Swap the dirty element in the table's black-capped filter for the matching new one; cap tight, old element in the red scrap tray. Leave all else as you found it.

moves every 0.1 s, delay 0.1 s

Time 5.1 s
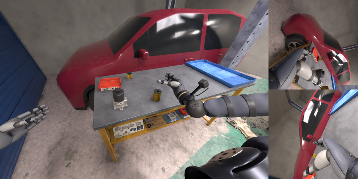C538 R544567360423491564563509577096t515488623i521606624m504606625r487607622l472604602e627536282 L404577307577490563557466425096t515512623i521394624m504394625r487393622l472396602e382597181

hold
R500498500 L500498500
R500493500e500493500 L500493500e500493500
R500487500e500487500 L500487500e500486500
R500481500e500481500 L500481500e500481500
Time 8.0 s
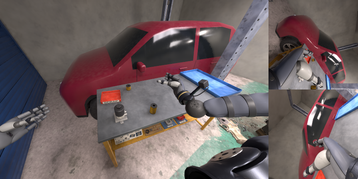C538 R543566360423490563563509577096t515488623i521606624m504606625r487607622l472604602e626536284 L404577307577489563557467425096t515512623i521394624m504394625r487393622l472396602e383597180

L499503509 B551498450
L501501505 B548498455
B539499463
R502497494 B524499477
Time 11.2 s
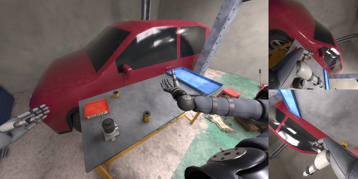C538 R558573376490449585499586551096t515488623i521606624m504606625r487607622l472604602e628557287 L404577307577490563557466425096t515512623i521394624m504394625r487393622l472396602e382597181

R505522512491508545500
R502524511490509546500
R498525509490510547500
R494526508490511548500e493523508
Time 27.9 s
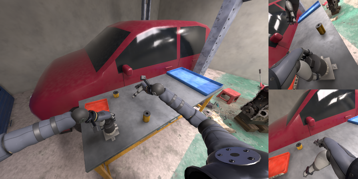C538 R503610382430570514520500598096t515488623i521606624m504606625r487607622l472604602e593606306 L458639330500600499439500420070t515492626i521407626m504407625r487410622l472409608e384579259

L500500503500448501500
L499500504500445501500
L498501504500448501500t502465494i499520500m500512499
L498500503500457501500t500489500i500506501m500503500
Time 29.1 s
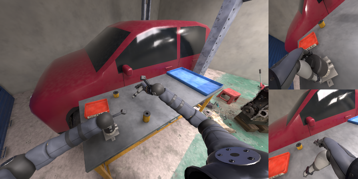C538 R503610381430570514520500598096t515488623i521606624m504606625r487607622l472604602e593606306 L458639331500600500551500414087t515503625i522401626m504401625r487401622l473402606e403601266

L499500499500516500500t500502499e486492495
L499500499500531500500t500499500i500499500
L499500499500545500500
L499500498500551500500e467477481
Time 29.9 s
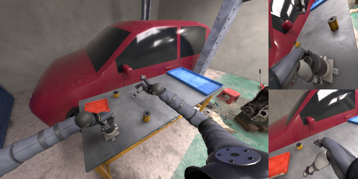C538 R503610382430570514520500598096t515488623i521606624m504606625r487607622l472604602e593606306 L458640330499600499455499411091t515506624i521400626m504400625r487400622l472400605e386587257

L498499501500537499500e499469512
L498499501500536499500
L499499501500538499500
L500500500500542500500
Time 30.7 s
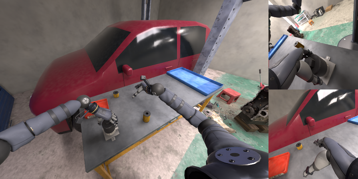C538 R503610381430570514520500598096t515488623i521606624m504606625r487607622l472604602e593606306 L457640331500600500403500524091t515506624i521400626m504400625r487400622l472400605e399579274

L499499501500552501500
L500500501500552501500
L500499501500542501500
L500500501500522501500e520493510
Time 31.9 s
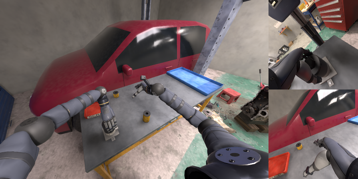C538 R503610381430570514520500598096t515488623i521606624m504606625r487607622l472604602e593606306 L457639331500600500455500589077t515499624i521406626m504407625r487405622l473403606e419576286

Lt500495500i500504500m501500500r500504500l500503501
Lt500499500i500499500r500506500l500505501
Lt501481500i500508501m500505500l500503501
Lt502460494i500520500m500512499
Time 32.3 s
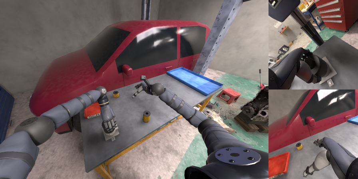C538 R503610381430570514520500598096t515488623i521606624m504606625r487607622l472604602e593606306 L457639331500600500455500589074t515497624i521408626m504408625r487410622l473411609e419576286

Lt504444485i499530497m500517498
Lt504446485m500517498
L500500499500501500500t505446484i499531496m500519497r500502500l499500499
Lt505447484
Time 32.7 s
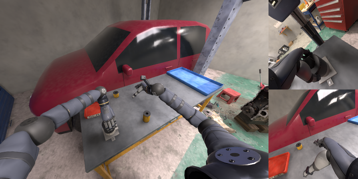C538 R503610381430570514520500598096t515488623i521606624m504606625r487607622l472604602e593606305 L457639331500600500455500589070t514493625i521409626m504408625r487412622l473413610e419576286

hold
Li500532497r500507499
hold
L500500498500495500500
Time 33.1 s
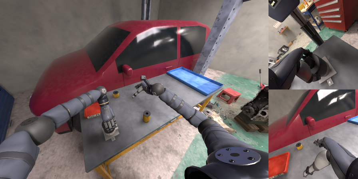C538 R503610381430570514520500598096t515488623i521606624m504606625r487607622l472604602e593606305 L457639331500600500456500590070t515493625i521409625m503408625r487414622l473416611e419575286

L500500498500484500500
L500500498500471500500
L500500498500458500500r501504500e462506479
L500500498500450500500
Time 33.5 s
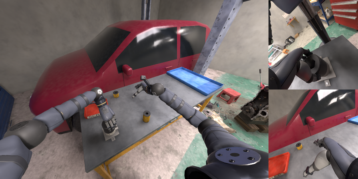C538 R503610381430570514520500598096t515488623i521606624m504606625r487607622l472604602e593606305 L457639331499600500431499572070t515493625i521409625m503408625r487415621l473416611e413577283

L501500498501447500500e454504468
L501501498501447500500
L501501499501448499500e463496468
L501501499500451500500
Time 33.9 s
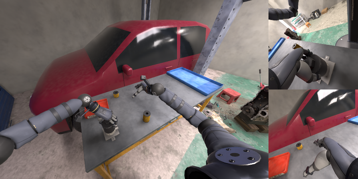C538 R503610382430570514520500598096t515488623i521606624m504606625r487607622l472604602e593606306 L457639331499600500400499503069t515493625i521409625m504408625r487415621l473416611e395579271

L501501500500457500500
L501501500500462500500
L501501500500464500500e491498490
L501501500500464500500e496518488
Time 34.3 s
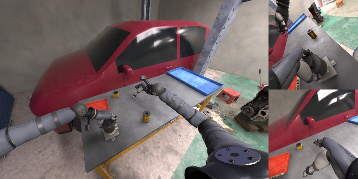C538 R503610382430570514520500598096t515488623i521606624m504606625r487607622l472604602e593606306 L458639331500600499417499444069t516493625i522408625m504408625r487415621l473416611e385574262

L501501500500464501500e502535487
L501501501500460501500e510543490
L501501501500454501500
L500501502500450500500
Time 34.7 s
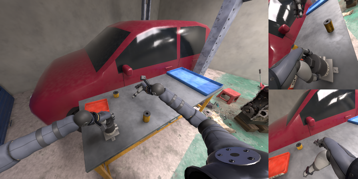C538 R503610382430570514520500598096t515488623i521606624m504606625r487607622l472604602e593606306 L458639331500600499461499408069t516493625i522408625m504408625r487415621l473416611e386586257

L500501502500448501500
L499501502500451501500t501469495i499518499m501511499r500503500
L499501502500461501500t500497500i500502500m500501500r500501500l500499500
L499501501500474501500t500501500i500498500m500498500r500498500
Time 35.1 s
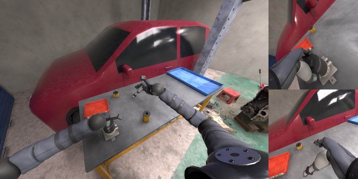C538 R503610381430570514520500598096t515488623i521606624m504606625r487607622l472604602e593606306 L458639331500600500531500405070t516494624i522409625m504408625r487415622l473416611e396597262

L498501501500488501500t500501500i500497500m500497500r500496500l500497499
Lt500502500i500496500m500496500r500495500l500496499
Lt500506499i500493500m500493500r500493500l500492497
Lt500515499i500489499m500488500r500488500l500489496
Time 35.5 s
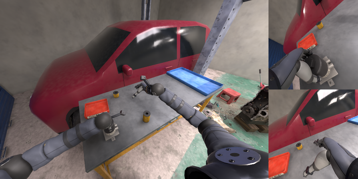C538 R503610381430570514520500598096t515488623i521606624m504606625r487607622l472604602e593606306 L458639331500600500547500411079t516498624i522405625m504405625r487411622l473414610e402600265

Lt500512499i499492499m500492500
Lt500504500i499498500m500498500l499492497
Lt500497501i499504501m500504500l499493497
L500500499500505500500i500505501
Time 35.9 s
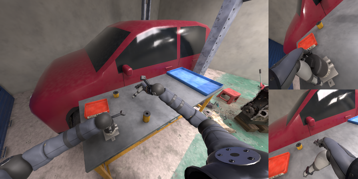C538 R503610381430570514520500598096t515488623i521606624m504606625r487607622l472604602e593606306 L458640331499600500546500411096t515509624i521396625m504396625r487400622l473405607e402600265

L500500499500513500500t500498500
L500500499499528500500m500501500e477487489
L500500499499542500500
L499500499500549499500
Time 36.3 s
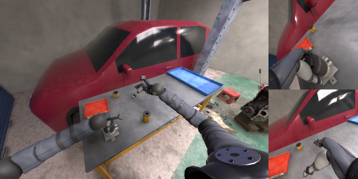C538 R503610381430570514520500598096t515488623i521606624m504606625r487607622l472604602e593606306 L458640331499600499509499400091t515506624i521401626m504400625r487400622l473400605e394596261

L499499498500551499500
L499499499500549499500e479470494
L500499500500545499500e485458506
L499499501500541499500e492456512
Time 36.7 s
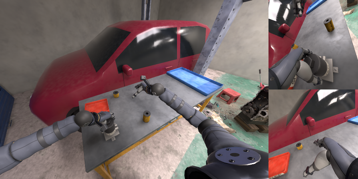C538 R503610382430570514520500598096t515488623i521606624m504606625r487607622l472604602e593606306 L458640330499600499447499415091t515507624i521401626m504400625r487400622l473400605e386588257

L497499501500537499500
L498499501500535499500
L499500500499537499500e511502513
L500499500500542499500
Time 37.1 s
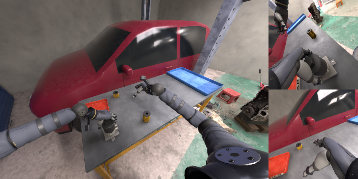C538 R503610381430570514520500598096t515488623i521606624m504606625r487607622l472604602e593606306 L457640331499600500410499456091t515507624i521401626m504400625r487400622l473400605e385577262

L500499501500545500500e523505522
L500500501500548500500
L500500501500550500500
L500500500500551500500e541497532
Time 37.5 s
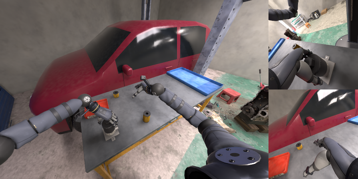C538 R503610381430570514520500598096t515488623i521606624m504606625r487607622l472604602e593606306 L457639331500600500403500523092t515507624i521400626m504400625r487400622l473400605e395579271

L500500500500551500500
L499500501500551501500
L500500501500544501500e540491521
L500500501500524501500
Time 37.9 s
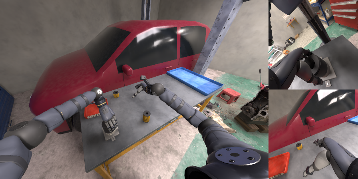C538 R503610381430570514520500598096t515488623i521606624m504606625r487607622l472604602e593606306 L457639331501600500444501583092t515507624i521400626m504400625r487400622l473400605e413577283

L499500500500507501500
hold
Lt500491501i500506500m500507500r500507500l500505502
Lt500486501i500511500m500512500r500512500l500510504
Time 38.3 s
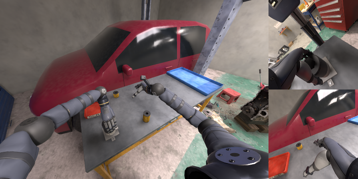C538 R503610381430570514520500598096t515488623i521606624m504606625r487607622l472604602e593606306 L457639331500600500456500590091t515507624i521401626m504400625r487400622l473401605e419575286

L500499500i500511500m500512500r500512500
L500499500t500490500i500510500m500512500r500512500l500509502
Lt500496500i500501500m500501500r500503500l500502501
Lt501474498i499512500m500506499
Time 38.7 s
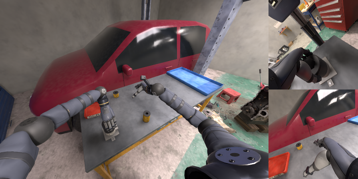C538 R503610381430570514520500598096t515488623i521606624m504606625r487607622l472604602e593606306 L457639331500600499456500590072t516497625i521410626m504410626r487415622l473413609e418575286

Lt502453492i499522499m500511499
Lt504445487i499528498m501516498
Lt503448487i499529498
Lt503447484i499532496m501520497r500503500l500503500
L501499499500496500500
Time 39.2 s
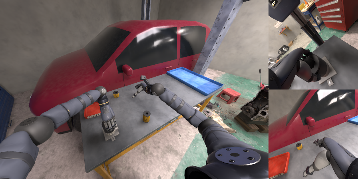C538 R503610381430570514520500598096t515488623i521606624m504606625r487607622l472604602e593606305 L457639331500600500455500589070t516493625i521409626m504408625r487413622l472411609e419575286

L501499499500486500500r501508500
L501499498500474500500
L501499498501460500500t503449485e463504481
L501499499501451500500t502451487i499530497m501518498
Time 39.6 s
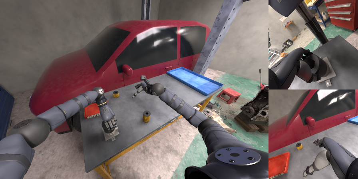C538 R503610381430570514520500598096t515488623i521606624m504606625r487607622l472604602e593606305 L457639331499600499438500578069t516494625i521409625m504409625r487415622l472414609e414577284

L501499499501448500500t501453488i499529497
L500499499500448500500t501456490i499527498m501517498e458501467
L501499500500448500500i499526498m501516498
L501499500501451501500t501457491e470487475
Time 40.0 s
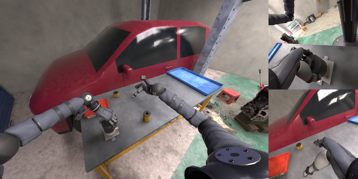C538 R503610381430570514520500598096t515488623i521606624m504606625r487607622l472604602e593606306 L457639331500600499400500505070t516494625i521409625m504409625r487415622l472414609e392578268

L500499501501458501500r500505499e478480483
L500500501500463500500
L500500501500465500500
L500500500500466501500e494502492
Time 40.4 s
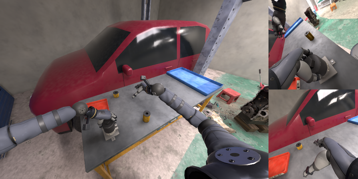C538 R503610382430570514520500598096t515488623i521606624m504606625r487607622l472604602e593606306 L458639331500600500412500452070t516494625i522410626m504409625r487415621l472414609e385573263

L500500501499467501500t501455490i498527498m500517498r501506500e498521491
L500500501500465500500e504538490
L499500501500459501500t501454489i499528497e509539494
L499500501500452501500
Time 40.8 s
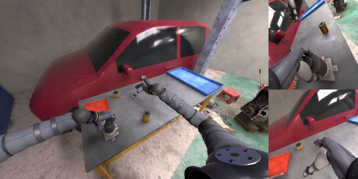C538 R503610381430570514520500598096t515488623i521606624m504606625r487607622l472604602e593606306 L458639330500600500446500416070t516494625i521410625m504409625r487415622l472414609e384580259

L499500502500448501500
L499500502500448501500t500462493i498523498m500514498r501505500
L498500501500457501500t500485500i499508501m500505500r500502500e529515520
L498500501500468500500t500501500i500499500m500499500r500499500l500499500
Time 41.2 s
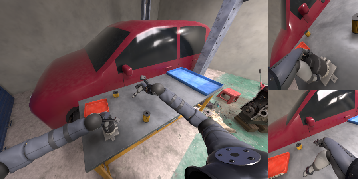C538 R503610381430570514520500598096t515488623i521606624m504606625r487607622l472604602e593606306 L458639331500600500517500402070t516494625i522410625m504409625r487415622l472414609e393592263

L498500500499482500500t500501500i500497500m500498500r500498500
L498500499499494501500t500502500i500496500m500496500r500496500l500497500
Lt500502500i500496500m500495500r500495500l501498500
Lt499513499i499493501m500489500r500488500l500491497
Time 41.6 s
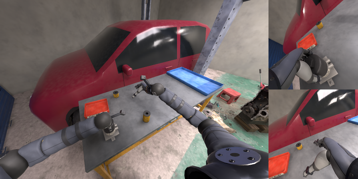C538 R503610381430570514520500598096t515488623i521606624m504606625r487607622l472604602e593606306 L458639331500600500546500411076t517498625i522407626m504407625r487414622l472412609e400595267

Li499491500m500491500r500488500l500490496
Lt499507499i499496500m500496500
L501500500t499499500i500501500m500502500l500495498
L500500500500505500500
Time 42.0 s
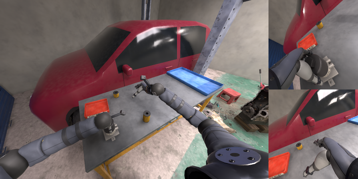C538 R503610381430570514520500598096t515488623i521606624m504606625r487607622l472604602e593606306 L458639331499600500546500411096t516510624i521398625m504397625r487401622l472402606e400595267

L500500499500513500500i500500499
L501500498500528499500t500499500i500499498m500501500
L501500497500543499500e470482481
L500500497500550500500i500499497
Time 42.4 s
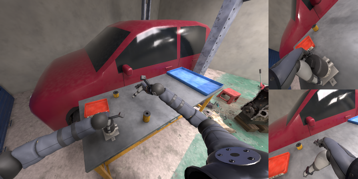C538 R503610381430570514520500598096t515488623i521606624m504606625r487607622l472604602e593606305 L458639331500600500526500404092t515507624i521401626m504400625r487400622l473401605e396593264

L499499499500551500500i500498499
L499500500500547499500i500499501e482472493
L499500500500541499500
L499499500500538499500
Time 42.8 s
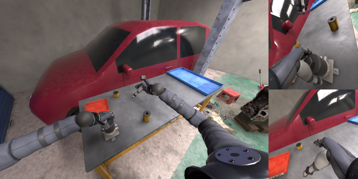C538 R503610382430570514520500598096t515488623i521606624m504606625r487607622l472604602e593606306 L458639331499600499456499410092t515506624i521399625m504400625r487400622l473401605e385583259

L499499500500537499500
L499498501500536499500
L499500500500538499500
L500500500500541499500
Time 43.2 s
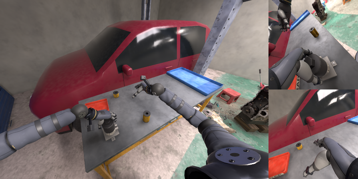C538 R503610381430570514520500598096t515488623i521606624m504606625r487607622l472604602e593606306 L457639331499600500415499447091t515506624i521400626m504400625r487400622l473401605e385578261

L500500500500544500500
L500500500500548500500
L500500500500550500500e535498532
L500500501500551500500
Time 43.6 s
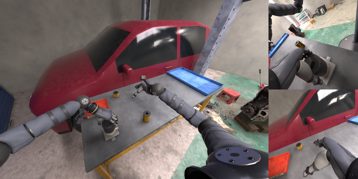C538 R503610381430570514520500598096t515488623i521606624m504606625r487607622l472604602e593606306 L457639331499600500401499510091t515507624i521400626m504400625r487400622l473401605e395581270

L499499501500551500500e544491533
L499500501500551501500e545487529
L499500501500546501500
L500499501500528501500
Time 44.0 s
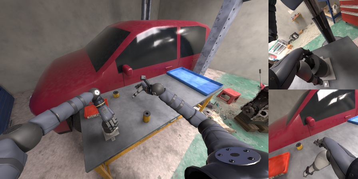C538 R503610381430570514520500598096t515488623i521606624m504606625r487607622l472604602e593606306 L457639331500600500435500576091t515507624i521400626m504400625r487400622l473401605e412577283

hold
L498500500
Lt500494500i500505500m500505500r500505500l500505502
Lt500487500i500512500m500512500r500512500l500511504
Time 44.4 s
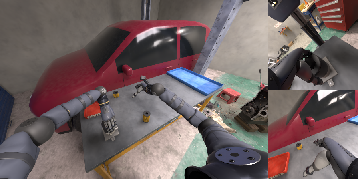C538 R503610381430570514520500598096t515488623i521606624m504606625r487607622l472604602e593606306 L457639331500600500455500590091t515507624i521400626m504400625r487400622l473401605e419576286

Lt500487500m500512500l500512503
Lt500488500i500510500m500512500r500511500l499506501
Lt500490501i500504501m500502500r500503500l499497499
Lt501468497i499515500m500507499
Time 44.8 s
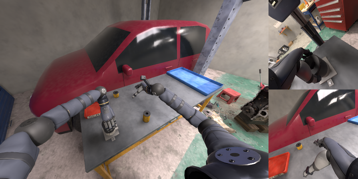C538 R503610381430570514520500598096t515488623i521606624m504606625r487607622l472604602e593606306 L457639331500600500455500589072t516496624i521409625m504409626r487412622l473417611e418576286

Lt503449488i499525498m500513498
Lt504446485i499529497m500516498r500499500
L501499499500501500500t505447484i499531496m500519497r500502500l499498499
Li499532496r501508499
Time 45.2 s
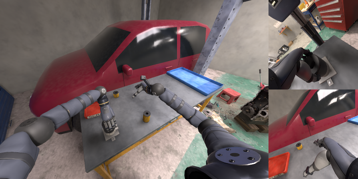C538 R503610381430570514520500598096t515488623i521606624m504606625r487607622l472604602e593606305 L457639331500600500455500589069t515492625i521409626m504408625r487412622l473414610e419576286

L501499499500498500500m501520497
L501499499500488500500r501508500
L500499498500475500500t502449485i499531497m501519498e478502490
L500499498500462499500t501453488i499528498m501517498
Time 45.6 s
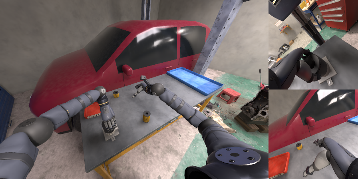C538 R503610381430570514520500598096t515488623i521606624m504606625r487607622l472604602e593606305 L457639331499600500449499586069t517493625i521409626m504408625r488415621l473416611e417576285

L500499498500452499500t500457490i499526498m501516498r500505500e456505474
L500499498500448500500t500460491i499524498m501515498
L501500499500448500500t500462492i499523498m500514498
L501500500501447500500i499522499m500514499r500504499e462498468
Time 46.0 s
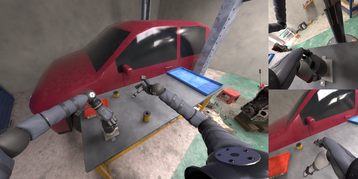C538 R503610381430570514520500598096t515488623i521606624m504606625r487607622l472604602e593606306 L457639331499600500407499537069t516493625i522409626m504408625r487415622l473416611e400578275

L500499500501449500500t500460492i498523499r501505499
L500499500500456499500t501458491i498524499m501515499
L500500501500461500500t501456490i499526498m501516498r501506500
L500500501500464501500t501453488i499528498m501517498
